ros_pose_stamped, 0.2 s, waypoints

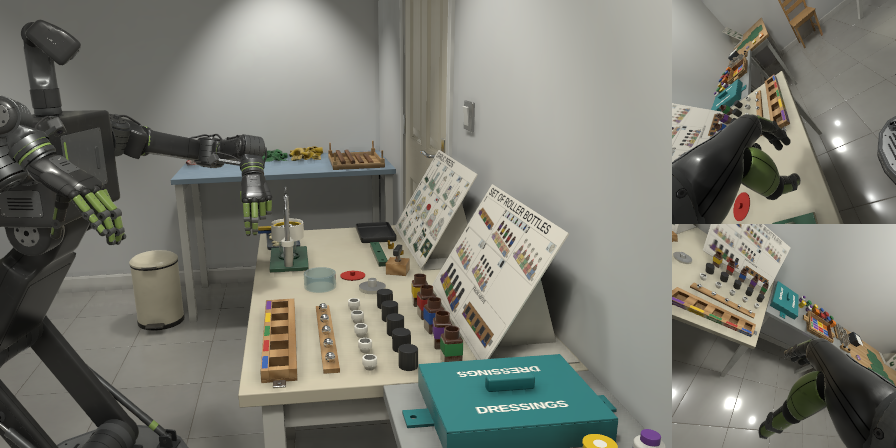R 363 -425 313, -1 0 -100, 100 0 -1, 96, tips 15 -12 123, 21 106 124, 4 106 125, -13 107 122, -28 104 102. L 453 145 157, -2 -2 -100, -38 93 -1, 44, tips 15 -18 124, 24 -77 126, 7 -77 125, -10 -40 66, -22 -40 59. Base. Camera 965 -1310 597, -18 94 -28, 98 18 -3
right_pose: {position: {x: 0.3635, y: -0.4254, z: 0.3130}, orientation: {x: -0.707, y: -0.707, z: 0.001, w: 0.004}}
right_gripper: {position: 0.0960}
right_thumb: {thumb_x: 0.0150, thumb_y: -0.0120, thumb_z: 0.1231}
right_index: {index_x: 0.0211, index_y: 0.1057, index_z: 0.1242}
right_middle: {middle_x: 0.0040, middle_y: 0.1063, middle_z: 0.1253}
right_ring: {ring_x: -0.0125, ring_y: 0.1067, ring_z: 0.1216}
right_little: {little_x: -0.0281, little_y: 0.1044, little_z: 0.1022}
left_pose: {position: {x: 0.4531, y: 0.1449, z: 0.1574}, orientation: {x: 0.193, y: -0.981, z: 0.010, w: 0.012}}
left_gripper: {position: 0.0441}
left_thumb: {thumb_x: 0.0153, thumb_y: -0.0177, thumb_z: 0.1245}
left_index: {index_x: 0.0241, index_y: -0.0768, index_z: 0.1257}
left_middle: {middle_x: 0.0068, middle_y: -0.0768, middle_z: 0.1252}
left_ring: {ring_x: -0.0100, ring_y: -0.0401, ring_z: 0.0662}
left_little: {little_x: -0.0216, little_y: -0.0396, little_z: 0.0592}
base: {forward: 0.0000, left: 0.0000, turn_left: 0.000}

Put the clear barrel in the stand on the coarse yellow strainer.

right_pose: {position: {x: 0.3640, y: -0.4259, z: 0.3127}, orientation: {x: -0.707, y: -0.707, z: 0.001, w: 0.004}}
right_thumb: {thumb_x: 0.0149, thumb_y: -0.0120, thumb_z: 0.1231}
left_pose: {position: {x: 0.5086, y: 0.1471, z: 0.1463}, orientation: {x: 0.285, y: -0.958, z: 0.006, w: 0.008}}
left_gripper: {position: 0.0934}
left_thumb: {thumb_x: 0.0151, thumb_y: 0.0074, thumb_z: 0.1244}
left_index: {index_x: 0.0241, index_y: -0.1037, index_z: 0.1256}
left_middle: {middle_x: 0.0068, middle_y: -0.1032, middle_z: 0.1257}
left_ring: {ring_x: -0.0100, ring_y: -0.0401, ring_z: 0.0657}
left_little: {little_x: -0.0209, little_y: -0.0397, little_z: 0.0587}
